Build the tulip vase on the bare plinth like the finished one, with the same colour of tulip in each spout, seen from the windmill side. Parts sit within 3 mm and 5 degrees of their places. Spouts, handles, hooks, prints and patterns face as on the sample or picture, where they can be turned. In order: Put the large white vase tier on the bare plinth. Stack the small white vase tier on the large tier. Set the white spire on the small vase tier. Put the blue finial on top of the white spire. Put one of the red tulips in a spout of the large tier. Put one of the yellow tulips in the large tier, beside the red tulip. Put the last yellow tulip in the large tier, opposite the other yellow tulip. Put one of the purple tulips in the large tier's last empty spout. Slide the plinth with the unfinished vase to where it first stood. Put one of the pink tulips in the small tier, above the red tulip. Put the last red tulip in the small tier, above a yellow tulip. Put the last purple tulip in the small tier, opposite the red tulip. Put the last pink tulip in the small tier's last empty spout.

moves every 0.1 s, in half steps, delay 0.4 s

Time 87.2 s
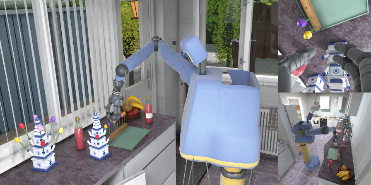C516 R438691743472596497561515422039t500469676i515530678m485530678e529569817

R495510504501500503500
hold
hold
hold
R496508495
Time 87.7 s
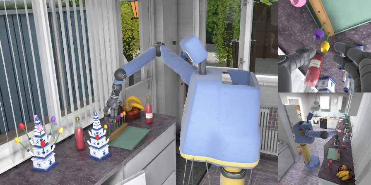C516 R431701756468594495556515418039t500469676i515530678m485530678e535581826

R488520492e487536508
R484534492e480552508
R483544493t500504500i500496500m500496500e478548504
R486540496501500503500t500512500i500489500m500488500e484532502
R492526494i500489500m500488500e492520502
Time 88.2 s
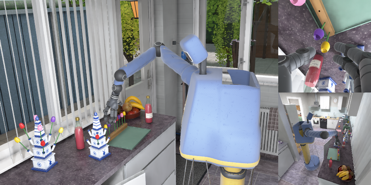C516 R430702756467594495556515418039t500469676i515530678m485530678e534582826

R499510494t500501500i500499500m500498500e496514502
Rt500506498i500495499m500495498e501508503
Rt500511496i500491497m500491497
Rt500515494i500488496m500488496
Rt500512495
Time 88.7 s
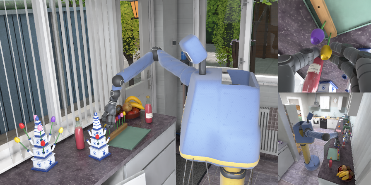C516 R426711755466594495556516418021t500478677i515521678m485521678e529591826

Ri500490497
hold
hold
R501484498
R501468498
R502446497
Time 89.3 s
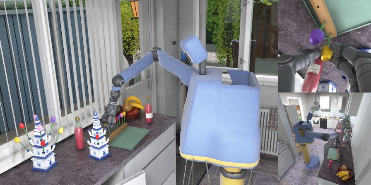C516 R426712755466594495556516418014t500481675i515519677m485517677e529591826

R499430494
R486424481501500496500
R470426466502500489500e460452459
R453428447504500486500e433442434
R441428434504500483500e418444417
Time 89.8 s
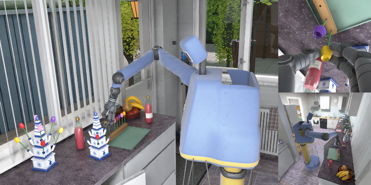C516 R426704755466594495556516418014t500481675i515519677m485517677e531589826

R436432426503500481500e411452407
R435436425504500479500e407458397
R433444424504500479500e403464385
R431456423504500479500e404478381
R431470423505500482500e402500380
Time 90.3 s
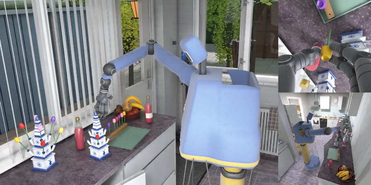C516 R415685743477597496557511419014t500481675i515519677m485517677e519575813

R433486424505500482500
R435496425505500482500
R437504429504500483500
R443512433504500483500
R450516438504500483500
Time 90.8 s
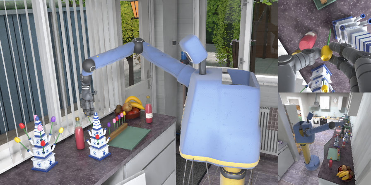C516 R397674724496600500559502419014t500481675i515519677m485517677e495567783

R455518441504500486500
R471520457504500491500e459534389
R489516476e477518434
R501508491e490510472
hold
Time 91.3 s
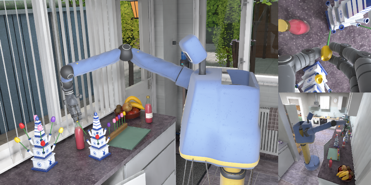C516 R381677707513599502558494419014t500481675i515519677m485517677e474573747

hold
hold
hold
R502498497
R506500499500500500500
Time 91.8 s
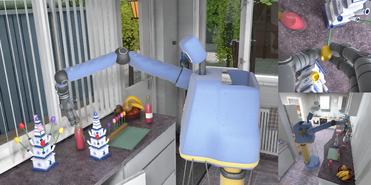C516 R379680702516599503558493419014t500481675i515519677m485517677e469576732

R509506501498500496500e493512488
R511514502496502495500e493510488
R512518503498502496500e494510494
R513520502497502498500e496508499
R514518500e496508502
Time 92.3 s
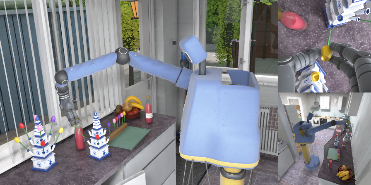C516 R379681702516599503558493419014t500481675i515519677m485517677e469576733

R514516500500500500500e498506503
R514518500e498506503
R517520499t500511496i500489496e498506506
R519524501
R517522499
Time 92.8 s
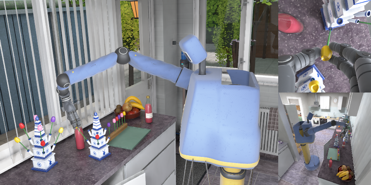C516 R382686703519598500557489418014t500481675i515519677m485517677e469576734

R513516499
R508508498
hold
hold
hold
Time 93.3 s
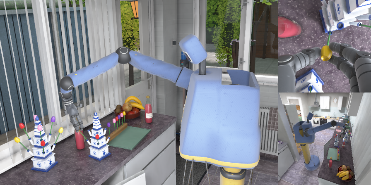C516 R385693704519598501557490418014t500481675i515519677m485517677e470576739

Rt500509497i500491497m500493498
Rt500504499i500496499m500497499
Rt500499500i500501500m500501500
R502494497t500498500i500502500m500502500
R499484497t500497500i500503500m500503500
R498472499t500496500i500504500m500504500
R498460499t500491500i500509500m500510500
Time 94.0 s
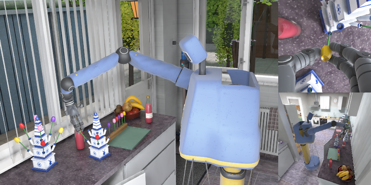C516 R386694704519598501557489418015t500481676i515519678m485517677e471577740

R503450507500498500500
R522452529498496499500t500494501m500506501
R544460553497492501500m500503501
R562470573497490501500e542464581
R573478582497488501500e549464585
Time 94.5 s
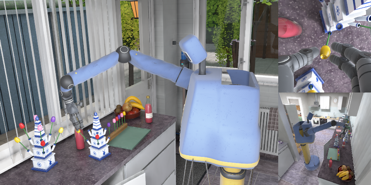C516 R385689704519598501557489418026t500475676i515524678m485523677e471574739

R575484582496488499500
R574488580496488499500
R573490582498488499500
R569492584498488499500
R569494584497490498500e558488572
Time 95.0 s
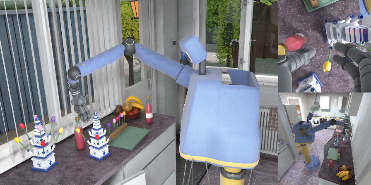C516 R395680717518598500562488422038t500469677i515530678m485530678e482563757

R567496588496488499500e560488569
R565500589497488501500
R563502590497488501500
R560508593498488499500
R556510593498488499500e553504554
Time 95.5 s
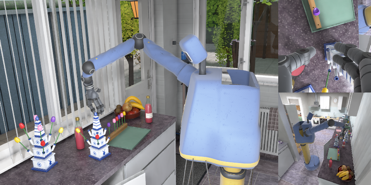C516 R416678743518598499571486431038t500469677i515530678m485530678e499558781

R553514593497488501500e552506552
R551518597497488501500e550512550
R547522596497488501500e544518546
R542526595497490501500e541536554
R541530594497490501500e539550560
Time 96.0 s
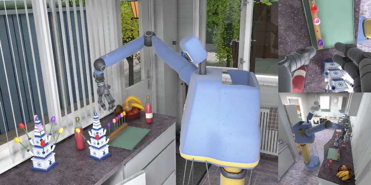C516 R432680768517598497579485440038t500469677i515530678m485530678e517557800

R540534599500488500500e538546552
R538532598500488500500e534534539
R539532593499490502500
R537532582499490502500e531544540
R533532570500492500500e523550537
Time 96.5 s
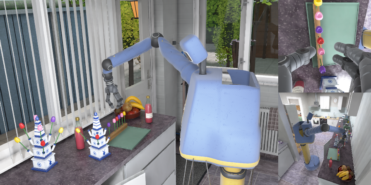C516 R444687794517598495585483450038t500469677i515530678m485530678e531563815

R522526543500494500500
R512520522
R505508503
hold
hold
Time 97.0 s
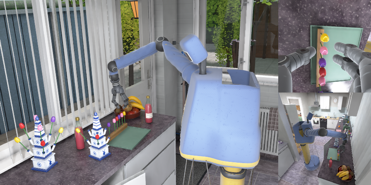C516 R453697819517598495589483458038t500469677i515530678m485530678e542573826

hold
R502508497
R503522495
R507538493
R508548491t500504500i500496500m500496500e497554519
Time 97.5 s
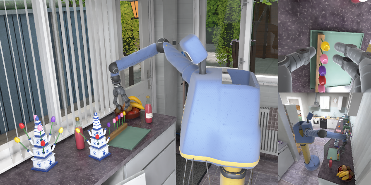C516 R455700822517598495590483459038t500469677i515530678m485530678e543575827

R509540494t500512500i500489500m500488500e500556522
R509528497t500512500i500489500m500488500e497536512
R505510496t500502500i500499500m500498500e496510502
Rt500506498i500495499m500495498e496506499
R501496496t500511496i500491498m500491497
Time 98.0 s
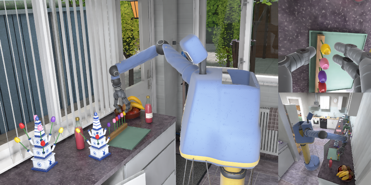C516 R456708821517598495590483459037t500470677i515529678m485529678e542581830

Rt500515494i500488496m500488496
hold
Rt500513495m500490497
Ri500490497
hold
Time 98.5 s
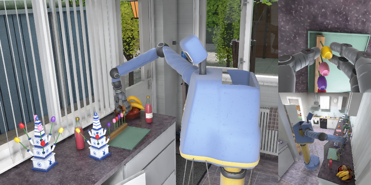C516 R456712821517598495590483459015t500481676i515519678m485519677e543584831

R502494497
R502486497
R502472497
R501452498
R503438495
R507438483499498502500
R514446468501496503500
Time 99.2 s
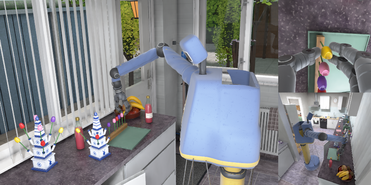C516 R457712821517598495590483459014t500482676i515519678m485518677e543584831

R528458444501494506500e536482507
R538464422501492510500e549486513
R547470408501490513500
R548476402501488513500
R546480398499488512500
